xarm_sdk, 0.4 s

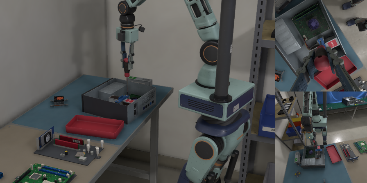R 482 28 262, 0 0 -100, -99 10 0, 29. Base. Camera -775 1574 945, 56 -73 -38, -79 -61 0
arm.set_servo_cartesian([481.6, 28.4, 262.0, -179.8, 0.2, -95.8])
arm.set_gripper_position(177)
base.move(0.0, 0.0, 0.0)

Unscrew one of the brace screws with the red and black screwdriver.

arm.set_servo_cartesian([481.6, 27.2, 262.8, -180.3, 0.3, -149.0])
arm.set_gripper_position(119)
base.move(-0.1, 0.0, 0.0)
